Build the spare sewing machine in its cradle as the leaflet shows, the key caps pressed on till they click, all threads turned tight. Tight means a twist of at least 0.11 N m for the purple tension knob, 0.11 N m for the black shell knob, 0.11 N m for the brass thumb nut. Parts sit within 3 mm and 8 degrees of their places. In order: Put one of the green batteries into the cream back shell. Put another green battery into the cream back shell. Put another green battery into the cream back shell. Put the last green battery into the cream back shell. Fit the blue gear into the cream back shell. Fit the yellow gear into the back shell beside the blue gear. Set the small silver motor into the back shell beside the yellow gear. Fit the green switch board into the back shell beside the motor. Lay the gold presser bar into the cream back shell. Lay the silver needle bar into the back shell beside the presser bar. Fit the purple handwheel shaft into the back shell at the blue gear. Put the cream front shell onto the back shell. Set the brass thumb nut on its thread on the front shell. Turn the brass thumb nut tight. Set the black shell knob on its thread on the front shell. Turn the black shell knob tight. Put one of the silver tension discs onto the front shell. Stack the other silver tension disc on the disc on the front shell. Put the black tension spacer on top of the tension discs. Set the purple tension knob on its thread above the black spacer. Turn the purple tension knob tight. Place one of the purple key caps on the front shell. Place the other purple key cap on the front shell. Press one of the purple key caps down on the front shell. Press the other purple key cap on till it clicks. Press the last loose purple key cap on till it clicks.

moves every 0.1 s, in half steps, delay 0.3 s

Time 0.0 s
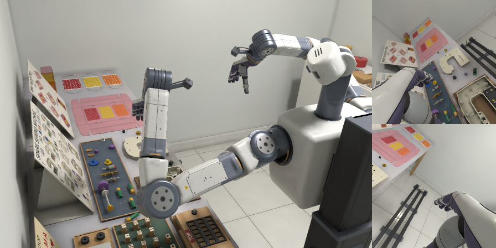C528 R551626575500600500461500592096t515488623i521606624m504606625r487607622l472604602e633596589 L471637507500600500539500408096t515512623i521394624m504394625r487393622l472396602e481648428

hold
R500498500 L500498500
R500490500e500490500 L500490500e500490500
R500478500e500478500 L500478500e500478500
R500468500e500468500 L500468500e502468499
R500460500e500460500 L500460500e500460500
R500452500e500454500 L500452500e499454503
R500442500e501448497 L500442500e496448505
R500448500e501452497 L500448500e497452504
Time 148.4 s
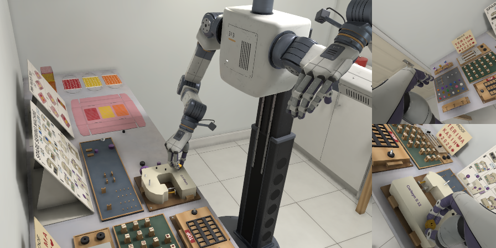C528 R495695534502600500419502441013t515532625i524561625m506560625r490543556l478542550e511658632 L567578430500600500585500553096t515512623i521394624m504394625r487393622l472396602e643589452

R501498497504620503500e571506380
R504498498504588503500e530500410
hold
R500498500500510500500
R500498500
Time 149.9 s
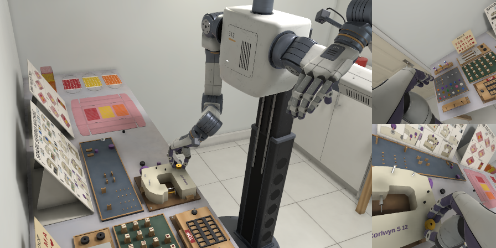C528 R495694534500600501404500526025t515527624i524567625m506567625r490542557l478541552e528662609 L567578430500600500585500553096t515512623i521394624m504394625r487393622l472396602e643589452

R498500501499382498500r500500504l500500502e387470603
R500500500499382498500r500500502
R500500500497382499500r500500502l500500502e369440581
R502500499498380496500r500500502
R500500500498380496500r500500502l501500502
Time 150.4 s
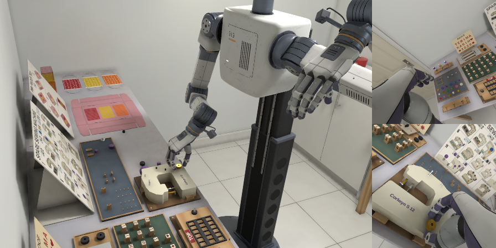C528 R495695534500600502418501443027t515526625i524568626m506568625r490541564l478540556e506658630 L566578430500600500585500553096t515512623i521394624m504394625r487393622l472396602e643589452

R498498501498382496500
R498498501498384496500
R497498499498388496500l500500501
R497498499498392496500
R495498498498398496500e419426434
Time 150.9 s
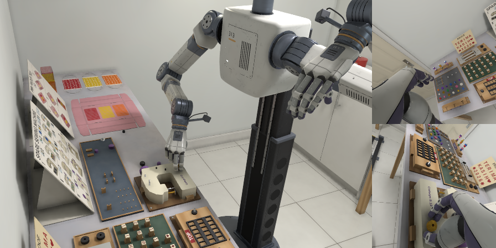C528 R496695534500600502505502400027t515526625i524568626m506568625r490541566l479539559e474638637 L566578430500600500585500553096t515512623i521394624m504394625r487393622l472396602e643589452

R496498497499398498500
R496498497499394498500
R501500497499390498500
R501498497501384497500
R501498497501380497500
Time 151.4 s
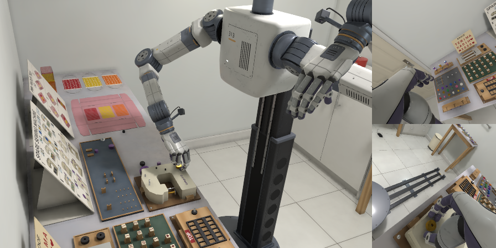C528 R495695534500600501582501442027t515526625i524568626m506568625r490541566l479539559e456623621 L566578430500600500585500553096t515512623i521394624m504394625r487393622l472396602e643589452

R501498497501380497500e502486382
R502500499500380500500
R499498498500380500500
R500500500500380500500e520480395
R501498497501380502500e520470400
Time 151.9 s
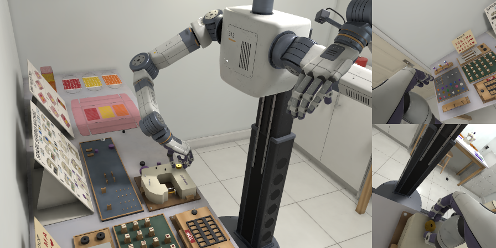C528 R495695534501600500592499538027t515526625i524568626m506568625r490541566l479539559e456620595 L566578430500600500585500553096t515512623i521394624m504394625r487393622l472396602e643589452

R499498498501380502500e520464409
R499498498501382502500
R500500500500380500500
R500500500500380500500e516466444
R500500500501406502500
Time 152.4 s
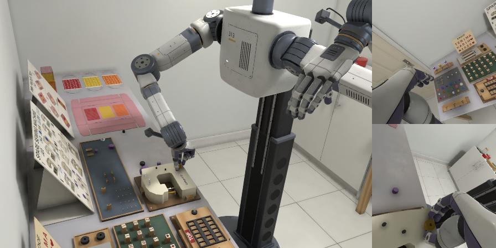C528 R495694534501600500515500599027t515526625i524568626m506568625r490541566l479539559e461614573 L567578430500600500585500553096t515512623i521394624m504394625r487393622l472396602e643589452

R500498500501450502500
hold
R500500500
hold
hold
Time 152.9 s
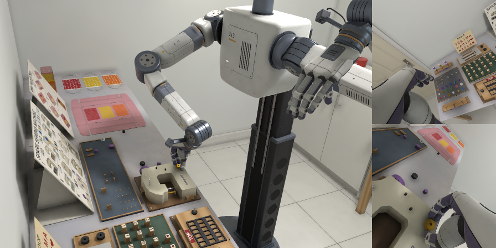C528 R495694534500600501453500588027t515526625i524568626m506568625r490541566l479539559e463608565 L567578430500600500585500553096t515512623i521394624m504394625r487393622l472396602e643589452

hold
hold
R502502499
hold
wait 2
R498498501t500506500i500494500m500495500
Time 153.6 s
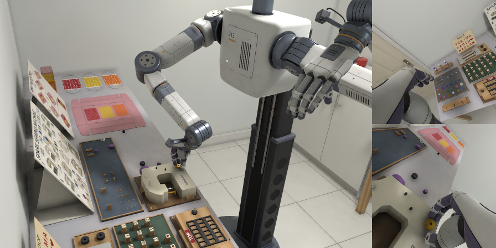C528 R495695534500600501454500589027t515526625i524568626m506568625r490541566l479539559e463609565 L566578430500600500585500553096t515512623i521394624m504394625r487393622l472396602e643589452

R496498500497502499500
Rt500506500i500494500m500495500
R498500501500504500500t500506500i500498500m500495500
Rt500501499m500495500
R500500500500504500500t500503499i500497499m500499500
R500500500500504500500t501509498i499495499m500499499r500500499
R500500500500510500500t501514497i499493498m500496498r500500497l500500498
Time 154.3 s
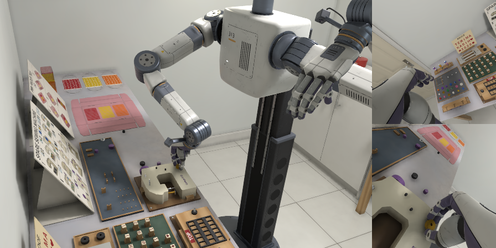C528 R495694534500600500455500589016t515531625i524562626m506561626r490541566l479539559e463608566 L566578430500600500585500553096t515512623i521394624m504394625r487393622l472396602e643589452

R500500500500522500500t502516495i499492497m500494497l501500497
R500500500500538500500r500500497
R500500500500568500500t502513496i499494498m500495498r500500497l501501498
R500500500500596500500t502510497m500496498r500500497l500500498
R501500502500612500500r500500497l500500498e483526554
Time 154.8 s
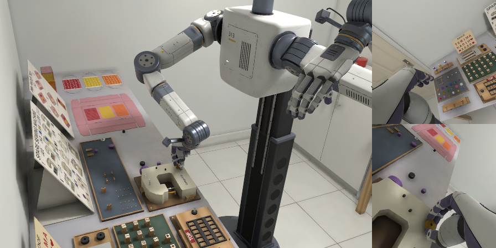C528 R495694534500600500466500594014t515532625i524561625m506561625r490541563l479540557e462610567 L567578430500600500585500553096t515512623i521394624m504394625r487393622l472396602e643589452

R499500503500616500500t502511497r500500497l500500498
R498500501500614500500t502513496m499495498l500501498
R500500500499616498500t502515496i498493498r500501497l500501498e477520586
R500500500499614498500m500494498l500501498
R501500502500616500500l500501498
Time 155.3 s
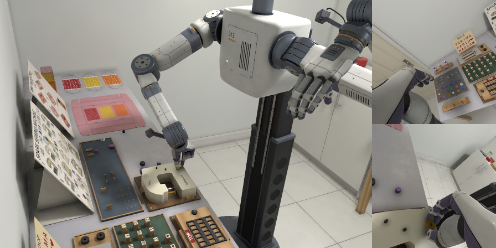C528 R495694534500600500548500587014t515532625i525561625m507561625r490540559l479540554e458617581 L566578430500600500585500553096t515512623i521394624m504394625r487393622l472396602e643589452

R501500502500614500500t502510497i499494498m500496498r499501499e486512608
R501500502500614500500t502512496i499493498
R501500502500614500500t502514496m499495498r499502499
R501500502498616501500t502515496i498492498m500494498
R503500501498614501500e517514604
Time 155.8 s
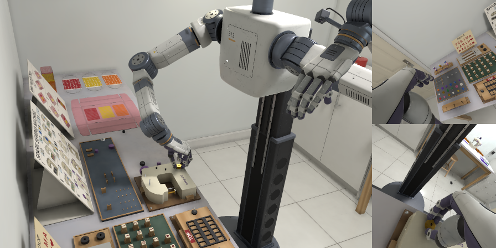C528 R495694534500600500600500507014t515532625i524561626m506561625r490542556l478542551e454620605 L566578430500600500585500553096t515512623i521394624m504394625r487393622l472396602e643589452

R504498498497614499500t502514496e549548605
R504500498497610499500e580576598
R502500499498608501500
R502500499499608503500e600578559
R502500499499612503500
